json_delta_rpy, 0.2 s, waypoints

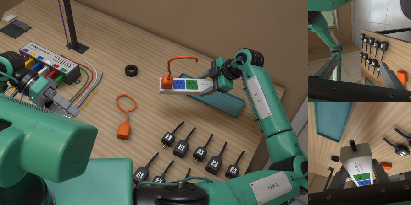R 635 -401 911, 23 57 -79, -96 0 -28, 54. L 391 10 1049, -40 -77 -50, 42 33 -85, 94. Camera -145 -171 1731, 65 -5 -76, -3 -100 4

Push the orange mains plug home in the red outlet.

{"right": {"position": {"x": 28.9, "y": -38.7, "z": -22.2}, "rotation": {"roll": 0.1, "pitch": 5.6, "yaw": -11.0}, "grip": 0.40}, "left": {"position": {"x": -0.1, "y": 0.2, "z": 0.1}}}
